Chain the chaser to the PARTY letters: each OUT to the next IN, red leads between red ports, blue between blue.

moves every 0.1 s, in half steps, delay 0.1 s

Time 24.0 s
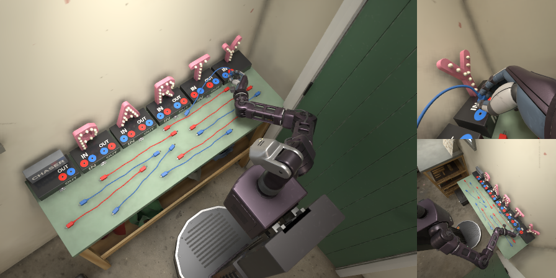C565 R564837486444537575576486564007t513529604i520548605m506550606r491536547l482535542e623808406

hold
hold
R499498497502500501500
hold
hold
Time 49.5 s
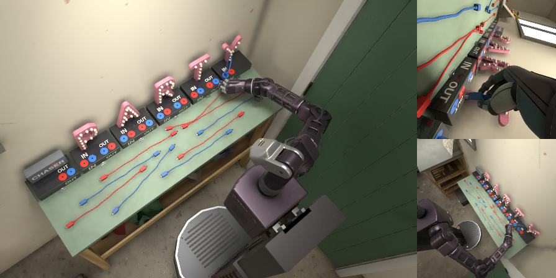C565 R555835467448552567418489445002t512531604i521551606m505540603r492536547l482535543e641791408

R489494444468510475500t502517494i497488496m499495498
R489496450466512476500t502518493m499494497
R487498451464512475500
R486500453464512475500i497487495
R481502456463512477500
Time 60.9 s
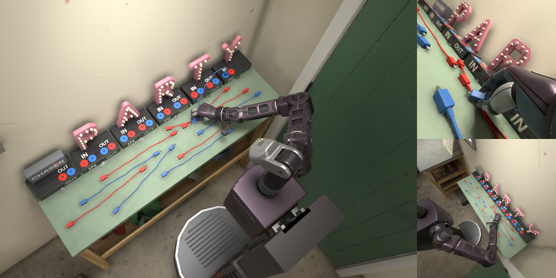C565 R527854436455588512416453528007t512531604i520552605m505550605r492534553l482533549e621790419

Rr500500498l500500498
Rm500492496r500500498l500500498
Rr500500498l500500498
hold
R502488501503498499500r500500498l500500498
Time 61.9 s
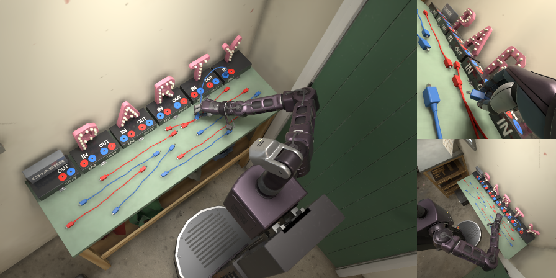C565 R532845439458589516411456511007t512531604i520552605m506549605r492534548l482534544e627782420

R542478526527466490500r499501499l500501499
R542482526528466492500
R544486527527468494500
R543488529528468499500
R541488530529470501500r500501499
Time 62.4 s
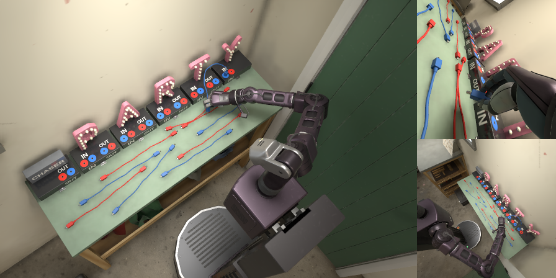C565 R542841447457587524410463477007t512531604i520552605m506549605r491535547l482535543e635786415

R540488532531470502500
R540488532533474502500
R539490534536478506500
R537490535539482509500
R532490538541488511500
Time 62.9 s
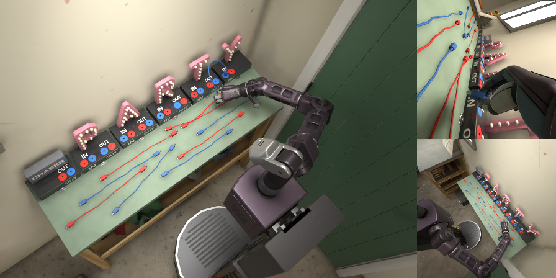C565 R552838455448577538419470449007t512531604i520552605m506549605r491536547l482535543e639788411

R527492538540496513500
R521494538540504513500
R514496540540508513500
R506498546540510513500
R493502554539508515500
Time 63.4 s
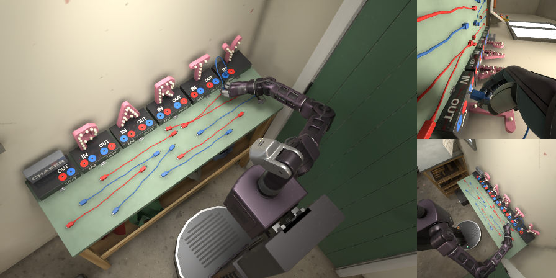C565 R557836466442554560421480442007t512531604i520552605m506549605r491536547l482535543e640793407

R479506563537506514500
R469510561530502510500
R465512554521498507500
R472508535511496504500
R485504514
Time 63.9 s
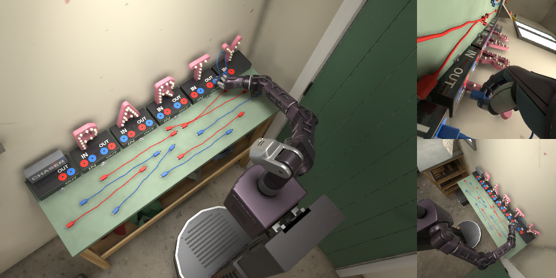C565 R551838480438534571422486439007t512531604i520552605m506549605r491536547l482535543e625803409

R495500503
R501498498
hold
hold
hold
R499502502497502497500
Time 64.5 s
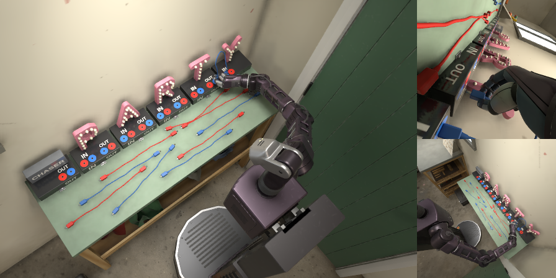C565 R550838481438534571422486438007t512531604i520552605m506549605r491536547l482535543e624804410

R501508504493502496500
R501510504492500498500
R500510500
R499510497
R499510496
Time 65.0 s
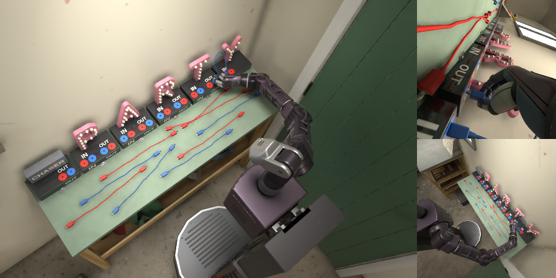C565 R550841482439538569422485439007t512531604i520552605m506549605r491536547l482535543e622803411

R499510496
R501510498
hold
hold
R500506500
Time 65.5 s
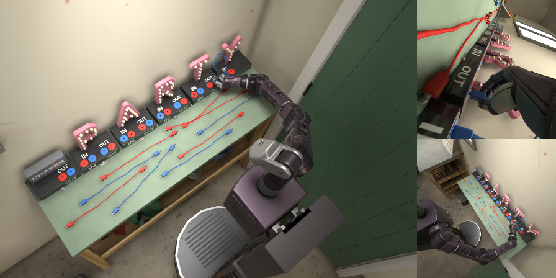C565 R550842482438537569422485439007t511531604i520552605m506549605r491536547l482535543e621804411

hold
hold
R500508500499506502500
R501512498498512506500
R501516498498518506500
R501518498497520501500
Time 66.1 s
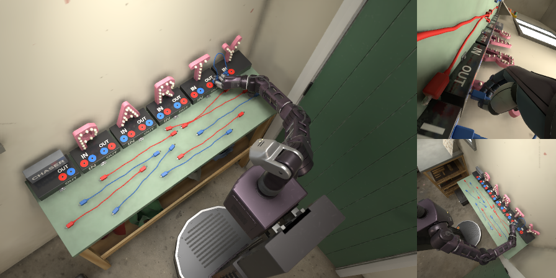C565 R551842482441536572420482443007t511531604i520552605m505550605r491536547l482535543e622806409

R501522498498520499500
R501524498499516497500
R500522500499510497500
hold
R503516499499502497500
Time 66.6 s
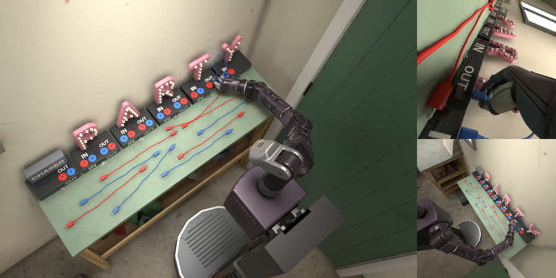C565 R551843482449536579414481453007t510532604i520552605m505551605r491536547l482535543e624808406

hold
hold
R501506498501500498500t502509497i500495498m500495498
R499500497500500500500t501500500i500499500m500499500
R499498497t500498500i500502500m500502500
R502498494t500496500i499504500m500504500
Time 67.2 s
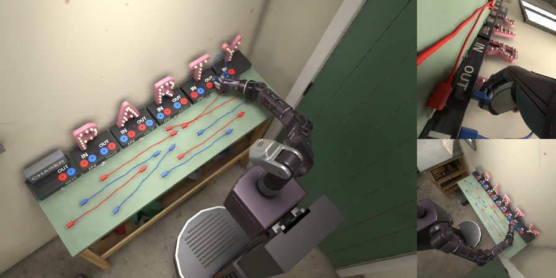C565 R551843482449535579414480453010t510531604i520554605m505552605r491536547l482535543e625808406

R511490478t500493500i500505500m500505500r500500501l500500501
R526482458t501493500i500504500m500505500r500498505l501498502
R544472437t502495500i501500500m500502500r500499504l500498504
R555468423i500498500r500498504l500499503
R561466417m500499500r500500504l500500502
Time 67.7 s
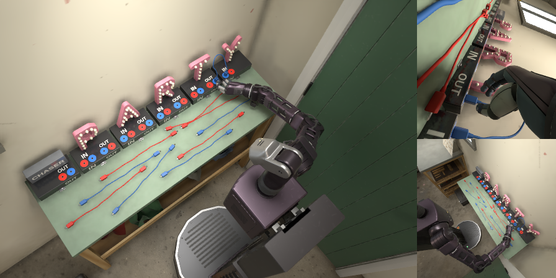C565 R558839471450536579413481454022t512523604i520557605m505557605r492534551l482533546e639805399

R562468419502500501500r500500504
R558472426l501500501
R547478440l500500501
R529486463l500500501
R511494485l500500501
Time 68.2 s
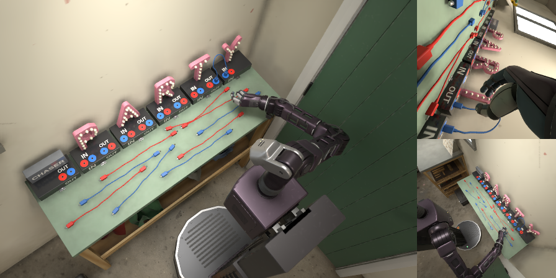C565 R571833455450535579413481454021t512523604i520556605m505557605r492534555l482533548e655798386

Rl500500501
Rl500500501
Rl500500501
hold
Rl501500501
R501502498
hold
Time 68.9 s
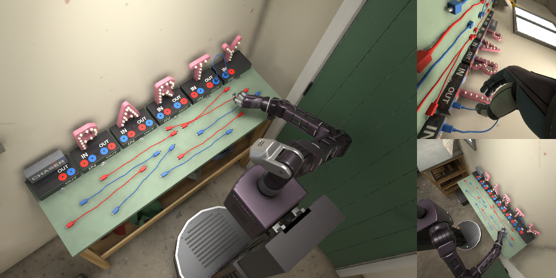C565 R571833455450535579414481454021t512523604i520556605m505557605r492534555l482533550e655798386

hold
R498500499
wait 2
B500504500
B500516500
B500532500
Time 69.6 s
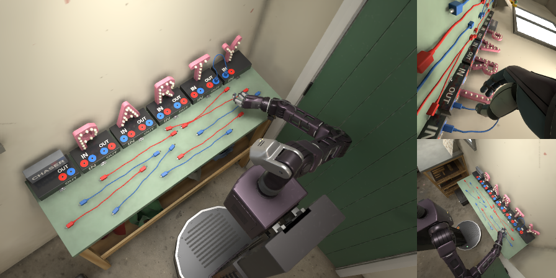C565 R571833455450535579414481454021t512523604i520556605m505557605r492534555l482533550e653798384

B500545500
B499554500
B499556500
B500552500
B500541500
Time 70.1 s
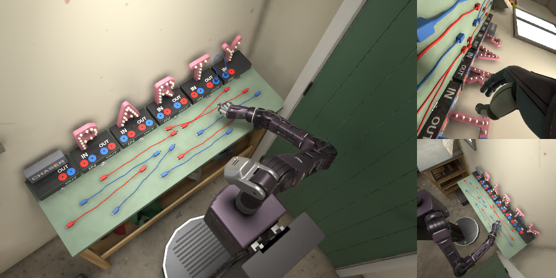C565 R550833438450535579414481453021t512523604i520556605m505557605r492534555l482533550e633798368

B500525500
B500509500
hold
hold
hold
